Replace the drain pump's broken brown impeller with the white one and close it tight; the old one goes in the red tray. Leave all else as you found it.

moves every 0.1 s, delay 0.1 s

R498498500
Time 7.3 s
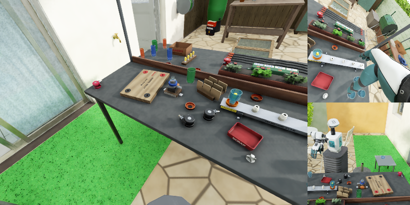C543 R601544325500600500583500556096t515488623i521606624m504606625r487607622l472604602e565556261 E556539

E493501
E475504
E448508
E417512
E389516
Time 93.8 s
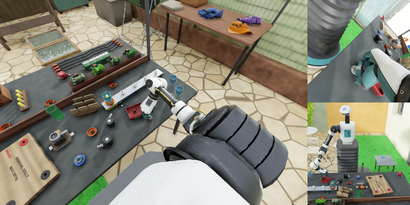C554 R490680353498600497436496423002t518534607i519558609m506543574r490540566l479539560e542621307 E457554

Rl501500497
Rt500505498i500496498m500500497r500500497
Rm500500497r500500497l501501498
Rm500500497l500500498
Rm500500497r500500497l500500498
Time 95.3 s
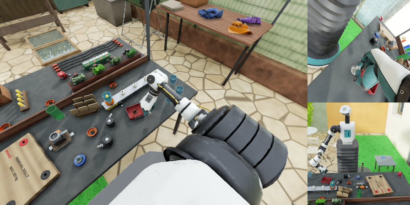C554 R490666353496600501434498425002t518534606i518557607m506544565r490541558l478541552e553616309 E457554

R495455505512512508500
R489460509513512509500
R483468515513512509500
R478476522514512508500
R478484524512511506500
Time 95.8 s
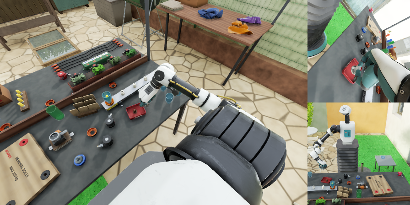C554 R486649358486597521422502437002t518534606i518557607m506544565r490542558l478541552e567606312 E457554

R480491521510509504500
R486495514507506503500
R493498506
hold
hold
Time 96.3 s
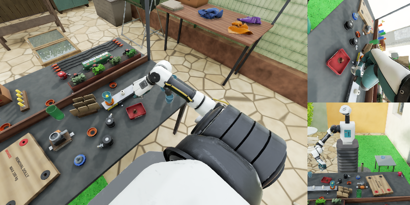C554 R478644367483592537414504449002t518534606i518557607m506544565r490542558l478541552e562610311 E457554

hold
B500500503
B500500510
B500500522
B500500533
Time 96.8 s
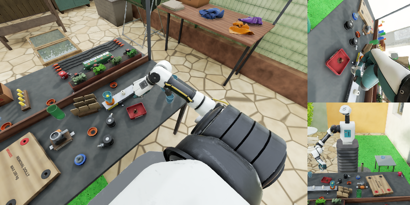C554 R478644367483591537414504449002t518534606i518557607m506544565r490542558l478541552e561610312 E457554

B500500544
B500500553
B500500562
B500500569
B500500573
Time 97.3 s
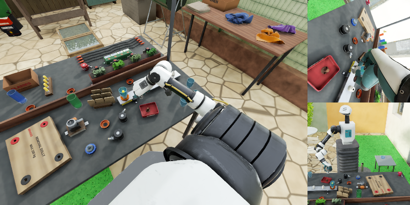C554 R478644367483591537414504449002t518534606i518557607m506544565r490542558l478541552e560610313 E457554

B500500576
B500500578
B500500579
B500500576
B500500572
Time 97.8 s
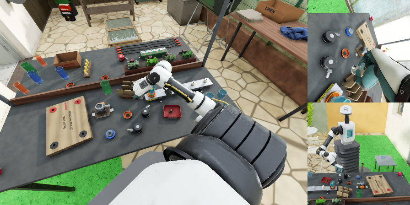C554 R478644367483592537414504449002t518534606i518557607m506544565r490542558l478541552e560610312 E457554

B500500567
B500500559
B500500550
B500500540
B500500530
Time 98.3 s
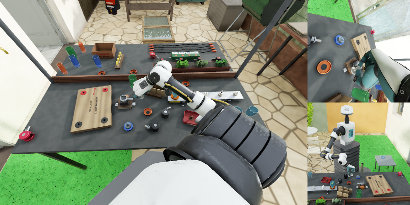C554 R478645367483592537414505449002t518534606i518557607m506544565r490542558l478541552e561610311 E457554

B500500519
hold
hold
hold
hold
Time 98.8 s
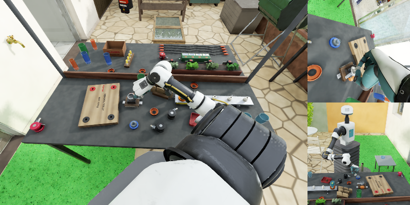C554 R478645367483591537414504449002t518534606i518557607m506544565r490542558l478541552e562610311 E457554

hold
R494499504497502499500
R487500510494505498500
R479501516490507497500
R474503520488509496500
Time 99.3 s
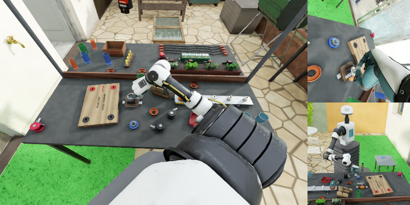C554 R475645370486594532412503452002t518534606i518557607m506544565r490542558l478541552e552614312 E457554

R472505521486510496500
R473507521485510496500
R476511519485510497500
R479513517486510497500
R485515512489508498500
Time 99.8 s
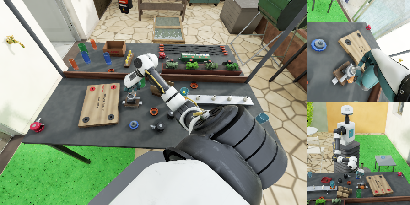C554 R464650379495599509406498467002t518534606i518557607m506544565r490542558l478541552e525614319 E457554

R489512507492506499500
R495507503496503500500
hold
R500499499500500500500
hold
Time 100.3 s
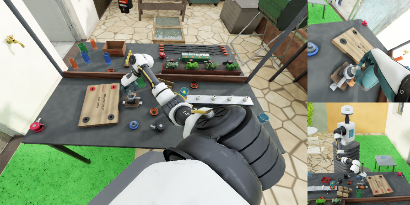C554 R460655382497600499404496474002t518534606i518557607m506544565r490542558l478541552e519612321 E457554

hold
hold
R500503499
R500507499
R500509499
R499507499
